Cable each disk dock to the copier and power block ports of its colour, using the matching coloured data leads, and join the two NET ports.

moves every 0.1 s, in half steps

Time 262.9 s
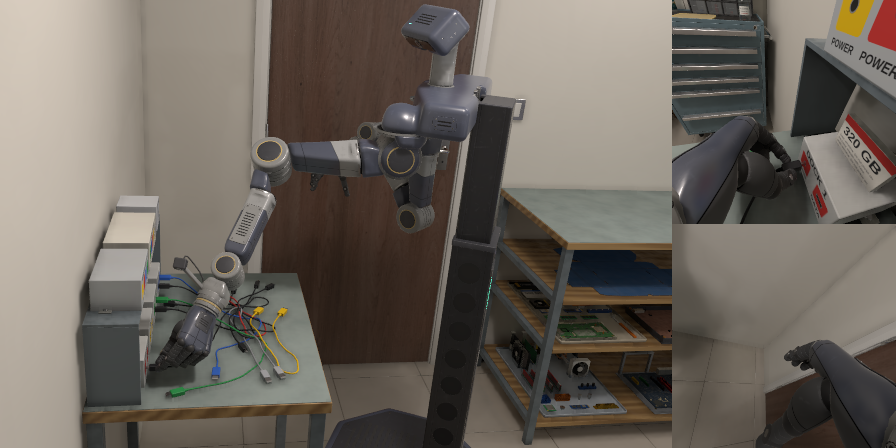C522 R506683780500600500404500529096t515488623i521606624m504606625r487607622l472604602e574687742 L426706547438577484475500597000t515464624i516442625m507455563r490458556l478458551e470622639

L493498502t503485495i503514495
Lt503483494i503516494
Lt503482493i503518493
hold
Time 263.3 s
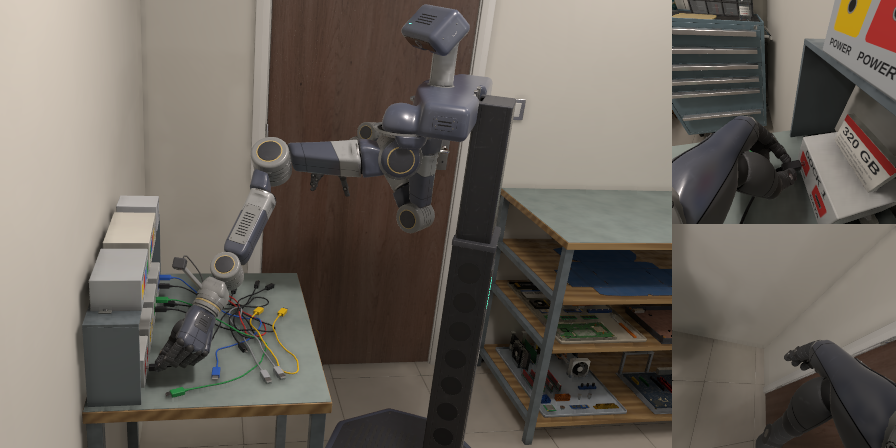C522 R507683780500600500404500529096t515488623i521606624m504606625r487607622l472604602e574687742 L425706547438577484475500597000t515463624i516442625m507455563r490458556l478458551e470622639

hold
L493498502t504479492i504521491
L491498501t505469486i506531484
L489498500t506468485i507532483
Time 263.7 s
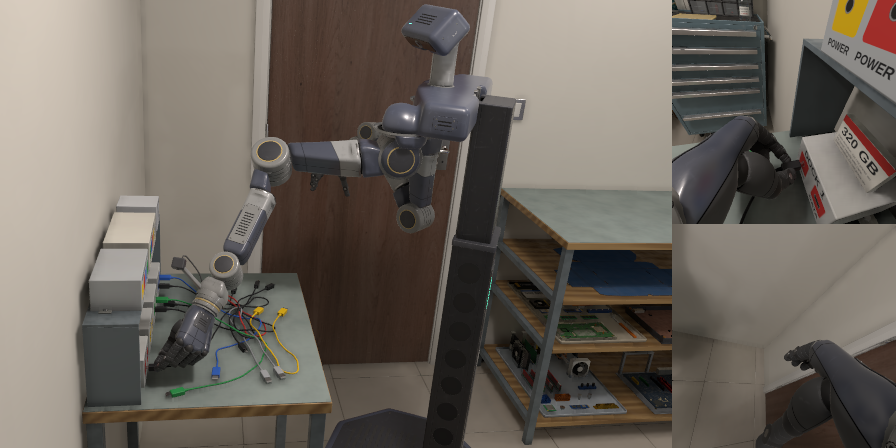C522 R507683780500600500404500529096t515488623i521606624m504606625r487607622l472604602e574687742 L425706546438577484475500597000t515462624i516442625m507455563r490458556l478458551e470622639

L489500502t506468484i507532482
L487500501
L487500501
L486500503
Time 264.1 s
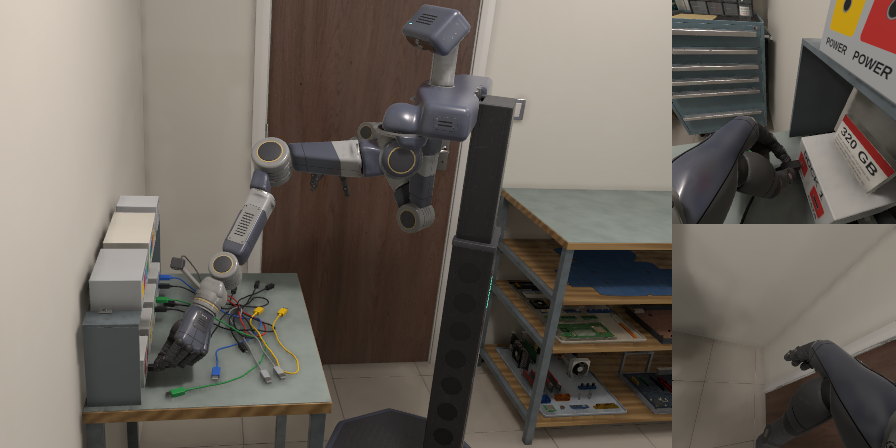C522 R507683780500600500404500529096t515488623i521606624m504606625r487607622l472604602e574687742 L425706546438577484475500597000t515462624i516442625m507455563r490458556l478458551e470622639

L484500503
hold
hold
L484498503t508466482i508535480
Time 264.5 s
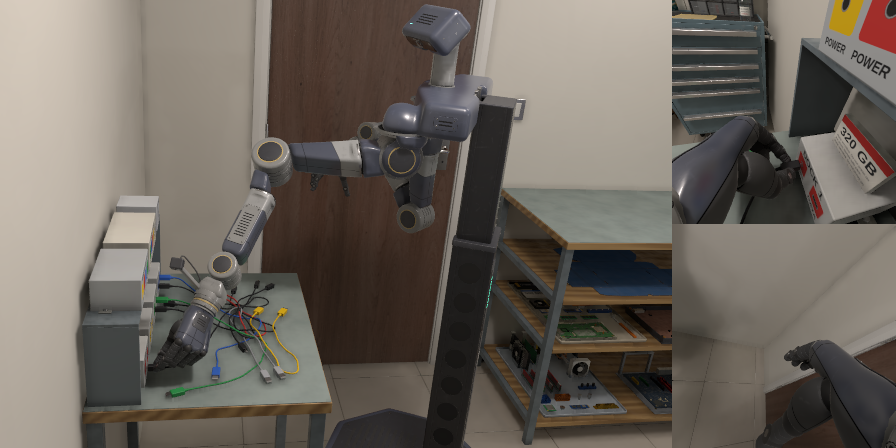C522 R507683780500600500404500529096t515488623i521606624m504606625r487607622l472604602e574687742 L425707546439577483474500597000t514462624i516442625m507455563r490458556l478458551e470622639

L484496503t508465481i508536479
L484498503t508464480i508537478
L484504503
L484506503
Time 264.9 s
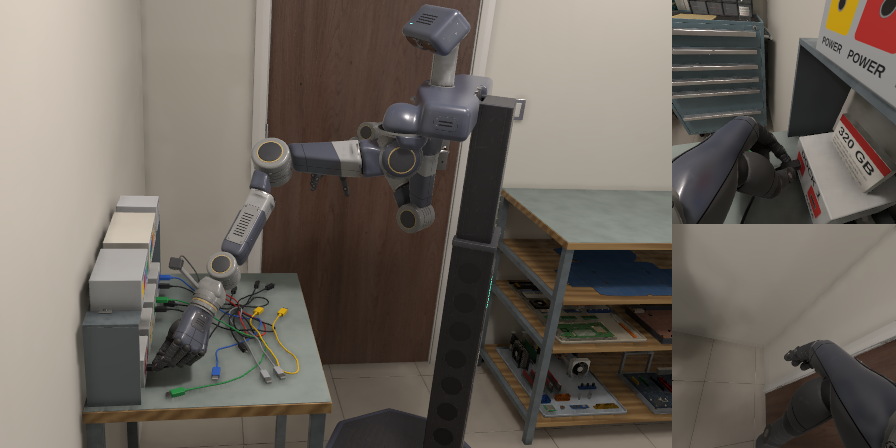C522 R507683780500600500404500529096t515488623i521606624m504606625r487607622l472604602e574687742 L424707546438577483474500597000t515462624i516442625m507455563r490458556l478458551e470622639

L486504503
L486500503
L486498503
hold
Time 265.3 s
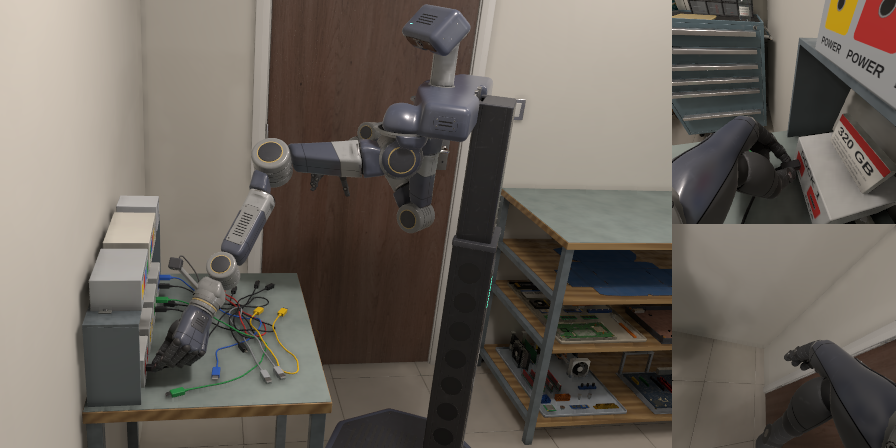C522 R507683780500600500404500529096t515488623i521606624m504606625r487607622l472604602e574687742 L424707546438577483474500597000t515461624i516442625m507455563r490458556l478458551e470622639

hold
hold
L495500502t504481493i504520492
L502500501500502504500t501500500i500501500
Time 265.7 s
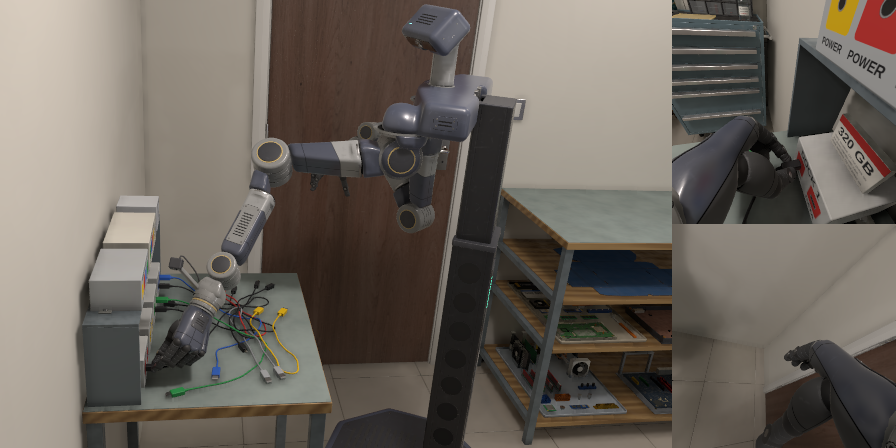C522 R507683780500600500404500529096t515488623i521606624m504606625r487607622l472604602e574687742 L424707546438577484475500597000t516462624i518441626m507455563r490458556l478458551e470622639

L506502502498500512500t500501500i499499500
L509504503494500521500t499502500i497498500
L519506505493500525500t499503499i498497499
L526506505493500525500i499498499e530582541
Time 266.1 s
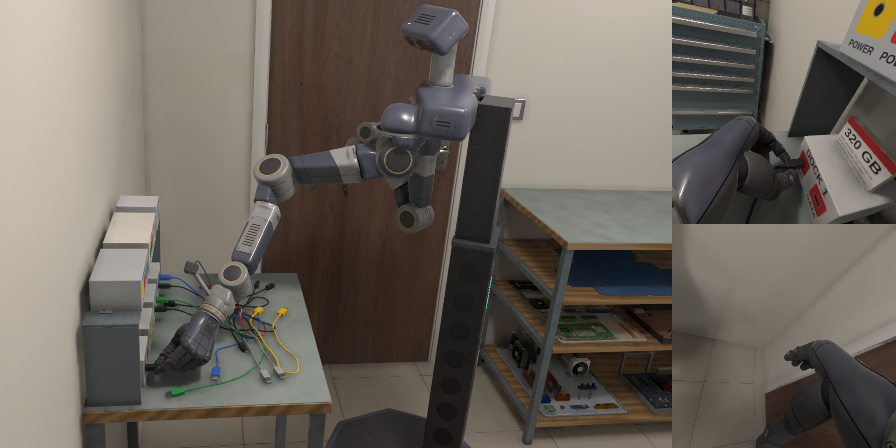C522 R506683780500600500404500529096t515488623i521606624m504606625r487607622l472604602e574687742 L426708547427566481475500597003t515465624i515437625m507455563r490458556l478458551e473634646

L526504503492498527500t500503500i500498499e536582535
L523504502493498525500t500503500m500500501r500500501l500500501e542582530
L513502500496500516500t500503501i500501501m500501505r500500503l500501501e530554517
L504498501i500501501m500501504r500501503l501502505
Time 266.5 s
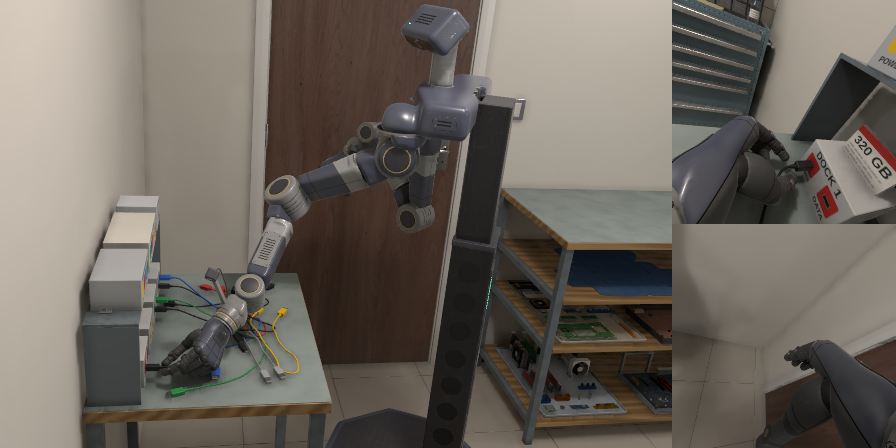C522 R507683780500600500404500529096t515488623i521606624m504606625r487607622l472604602e574687742 L429708547418554478474500597007t515468624i515436626m507456565r490458558l478459552e480649651

Lm500501507r500502507l500501503
Lt500501500l501502504
Lt500496500i500506500m499500507r500501506l500501505
L498498499500498500500t500495500
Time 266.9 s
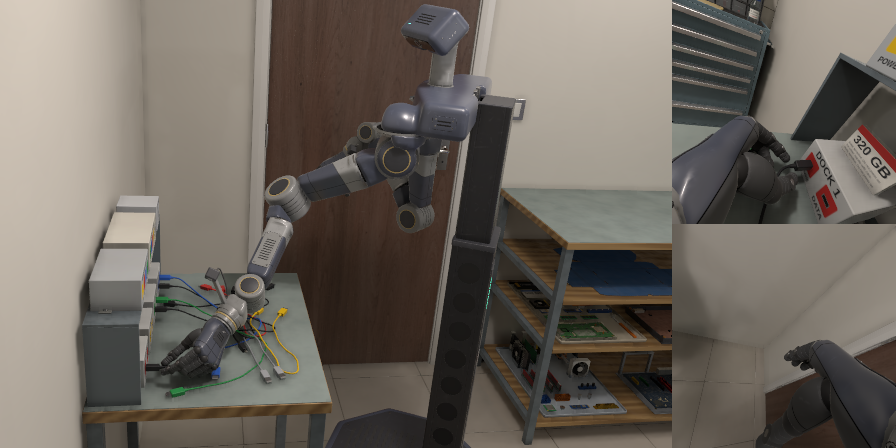C522 R506683780500600500404500529096t515488623i521606624m504606625r487607622l472604602e574687742 L429708547419554478474500597005t515468624i515439626m506457572r490460565l479461558e480649652

L496498499500496500500i501507500
L498498499t500496500i501507499m500500501
Lt500496500i501507499
Lt500496500i500503500
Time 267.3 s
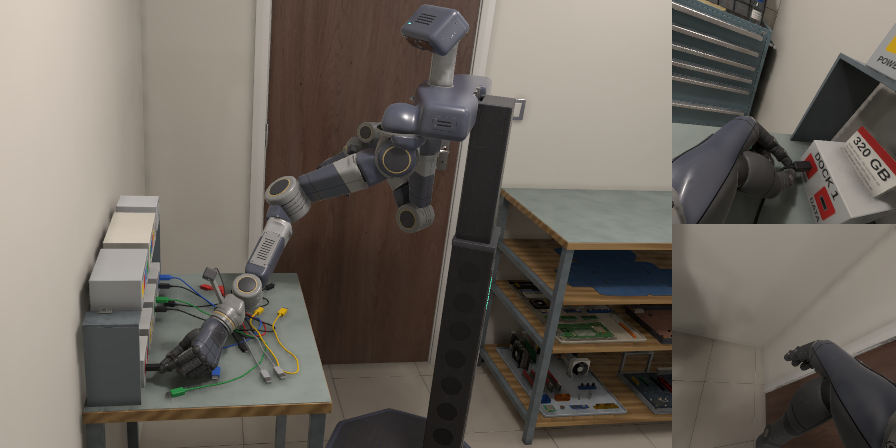C522 R506683780500600500404500529096t515488623i521606624m504606625r487607622l472604602e574687742 L428708547419554477472500596000t515463625i516445626m506457574r490460566l478461560e481649652

Lt500499500
L500498500500502500500t501492498i502509497m500500499r500500499l501500499
Lt502485495i503517494m500500497r500500497l501500497
L500500500500502500500t502481493i504521492
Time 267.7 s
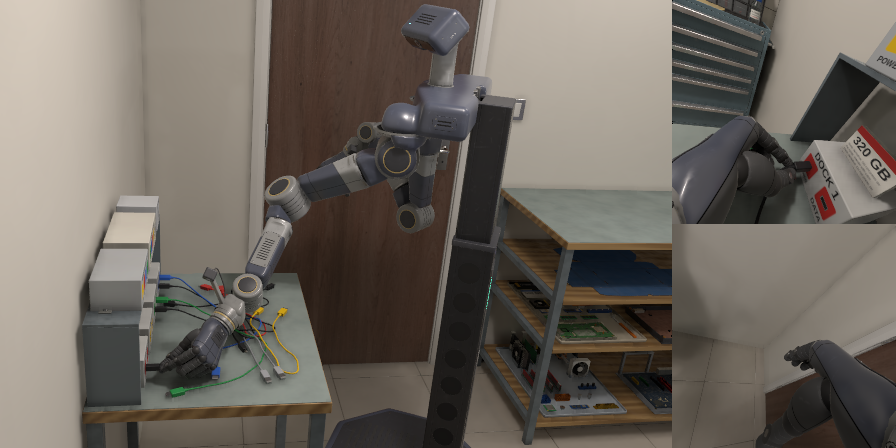C522 R506683780500600500404500529096t515488623i521606624m504606625r487607622l472604602e574687742 L428708547419554477473500596000t515462625i517447626m506456573r490460565l479461559e480649651

L499498502m500500497r500500497
Lm500500497r500500497l501500497
Lt502481493m500500497
Lt502479492i504520491m500500497r500500497
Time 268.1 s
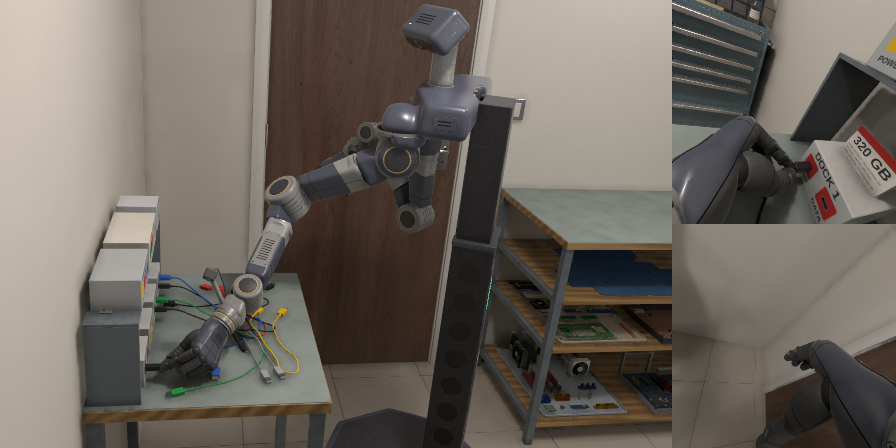C522 R506683780500600500404500529096t515488623i521606624m504606625r487607622l472604602e574687742 L428708547419554478473500596000t515462625i516448626m506456569r490460561l479461555e480649651

L497498503t502478492i504521491m500500497r500500497l500500498
L494498504i504522490m500500497l500500498
Lm500500497r500499497l500499498
L494498504
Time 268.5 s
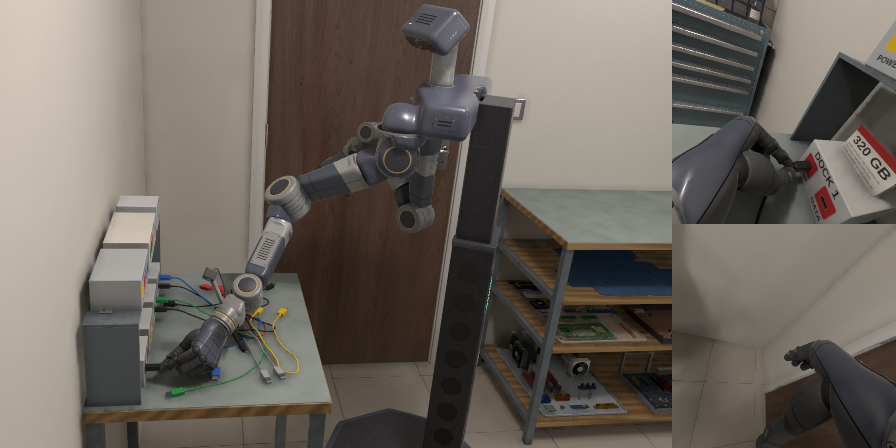C522 R507683780500600500404500529096t515488623i521606624m504606625r487607622l472604602e574687742 L428708547419554477473500596000t515461625i517447626m506456565r490460558l479460552e480649651

L490498505t502479491m500499498l500499499
L483498506
L482498508m500499498r499499499l500499499
L480500508
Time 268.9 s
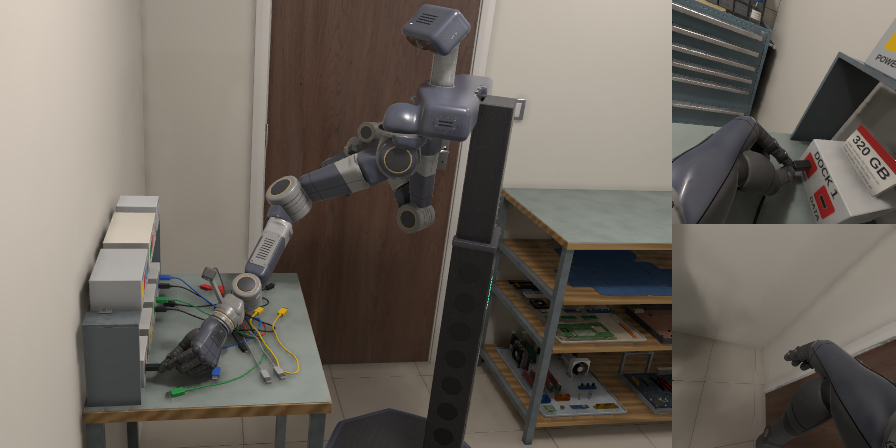C522 R507683780500600500404500529096t515488623i521606624m504606625r487607622l472604602e574687742 L428708547419554477472500596000t514460624i517446626m506455563r490459557l479459551e481649652

hold
L481496506t503480492r500498499l500499500
hold
L481498506
hold
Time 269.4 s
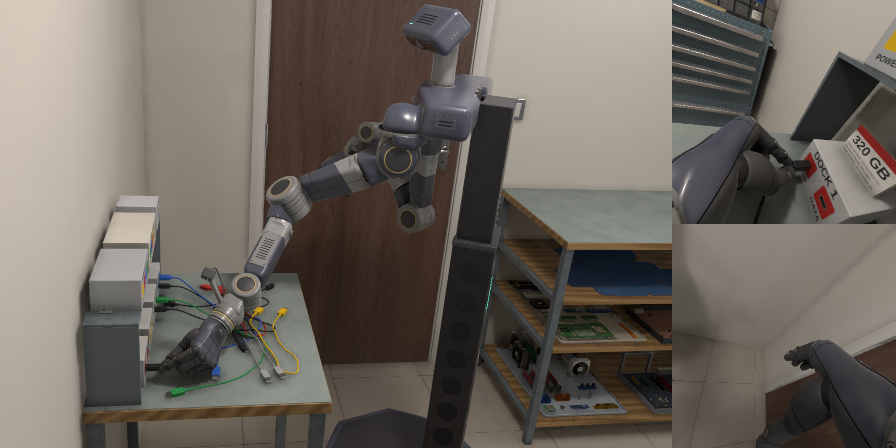C522 R507683780500600500404500529096t515488623i521606624m504606625r487607622l472604602e574687742 L428708547420555476472500596000t514460624i516446626m506455563r490457556l478458551e481649652

hold
L492500504t503483493i504521491m500500501r500500501
L504498501t502494497i502509496m500501505r500501502l500500502
L518490504t501507500i500495499m500502508r500501505l501502504
